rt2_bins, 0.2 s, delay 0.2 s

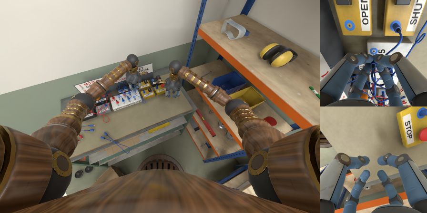R 667 -94 148, 0 0 -100, 71 -70 0, 34, tips 0 -27 179, 26 0 179, 0 27 178, -26 0 178. L 762 232 115, -3 15 -99, -37 -92 -13, 7, tips 0 12 178, 12 -3 178, -2 -16 180, -13 4 179. Base. Head 0 60. Camera 106 0 918, 50 0 -87, 0 -100 0

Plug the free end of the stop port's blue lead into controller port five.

0 128 128 128 128 128 128 210 128 128 128 128 128 128 128 128 128 128 128 128 128 128 122 128 128 128 255 128 128 128 128 128 128 128 128 128 128 128 128 128 128 128 128 128
